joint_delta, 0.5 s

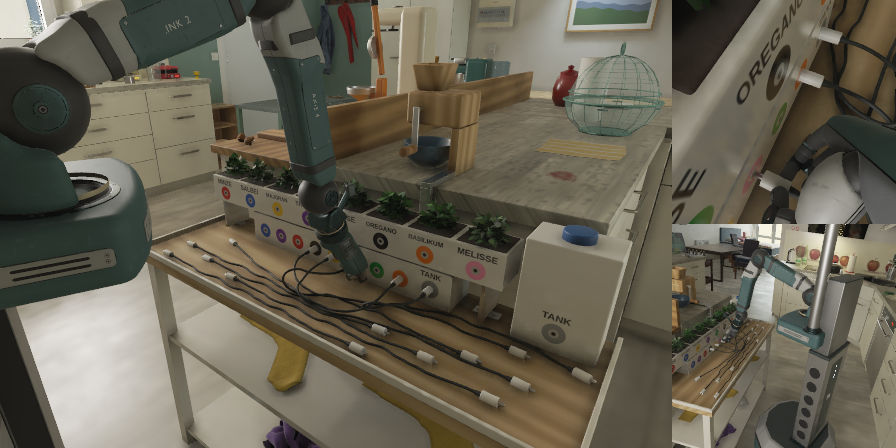R joints -19 60 110 -11 100, 541 195 33, 18 69 -71, 34 -72 -61, 1, tips 18 36 107, 18 60 108, 7 45 63. Torso joints 664. Base. Camera 143 -571 504, 40 83 -39, 90 -44 -1

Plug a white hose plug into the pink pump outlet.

R499505478517501499t504527477i506474478m500500500 B500500500
